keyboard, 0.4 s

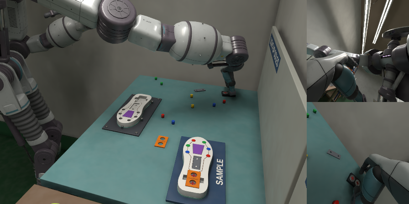R 351 499 1032, 26 96 0, 7 -1 100, 27, tips 24 25 134, 25 92 135, 9 54 93. L -437 180 1163, -78 0 -63, -52 57 64, 119, tips 21 13 152, 30 -130 154, 6 -130 154. Base. Camera 525, 1 48 88, 100 -1 0

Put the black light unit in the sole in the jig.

R> d1 f16 w2 x4 thumb 0 4 -1 index 0 -3 -1 middle 0 0 -2
